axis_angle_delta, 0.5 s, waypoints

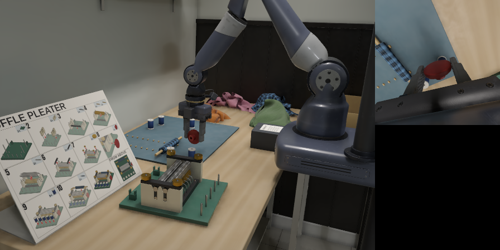R 471 41 90, 0 -1 -100, -98 18 0, 52. Base. Camera 5 1119 510, 40 -87 -31, -91 -42 2

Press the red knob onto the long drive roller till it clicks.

position: -5.2 11.3 -1.2; rotation: 0.03 0.02 1.00 16.0; gripper: 4.3
base: 0.0 0.0 0.0
